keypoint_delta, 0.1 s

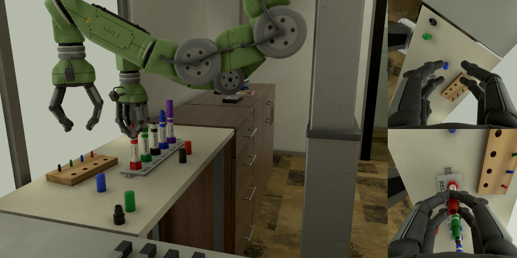R -186 276 1028, 0 100 0, -91 0 41, 0, tips 19 -7 148, 18 1 143, -18 8 148, -18 -1 144. L -273 193 813, 0 100 0, -98 0 -18, 31, tips 19 23 147, 18 -24 146, -18 -24 146, -18 24 147. Base. Camera 398, -1 25 97, 100 2 0

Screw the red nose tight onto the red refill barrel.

R500500500504500498496500502t499490498i500515502m500507497r500485501 L500500500505500501496500500t500501499i500499500m500500500r500500500 B500500500
